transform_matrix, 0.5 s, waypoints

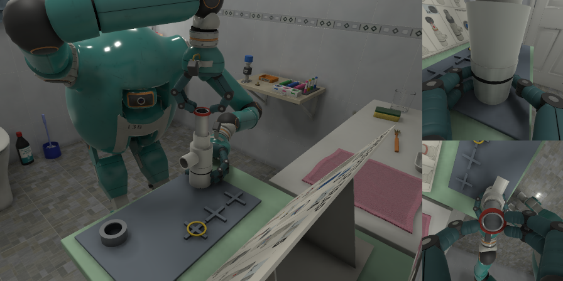R 482 -20 1007, 0 1 -100, -75 -66 -1, 32, tips 0 -26 129, 12 23 130, -12 23 130. L 478 -13 832, 53 -82 -20, -84 -54 1, 50, tips 0 34 145, 12 -33 146, -12 -34 146. Camera 966 -380 1254, -69 55 -47, 61 79 4
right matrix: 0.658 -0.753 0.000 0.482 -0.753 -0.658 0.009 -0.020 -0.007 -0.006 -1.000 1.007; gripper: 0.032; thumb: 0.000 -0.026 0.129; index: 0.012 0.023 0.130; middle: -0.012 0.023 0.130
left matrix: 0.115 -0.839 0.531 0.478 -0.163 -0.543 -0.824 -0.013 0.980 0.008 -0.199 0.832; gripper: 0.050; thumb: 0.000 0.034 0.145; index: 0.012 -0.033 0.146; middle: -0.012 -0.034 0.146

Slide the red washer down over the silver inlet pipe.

right matrix: 0.659 -0.753 0.001 0.481 -0.752 -0.659 0.008 -0.019 -0.005 -0.006 -1.000 0.963; gripper: 0.017; thumb: 0.000 -0.023 0.128; index: 0.012 0.021 0.129; middle: -0.012 0.021 0.130
left matrix: 0.116 -0.839 0.531 0.478 -0.162 -0.543 -0.824 -0.013 0.980 0.009 -0.199 0.832; gripper: 0.036; thumb: 0.000 0.000 0.134; index: 0.012 -0.006 0.138; middle: -0.012 -0.005 0.137
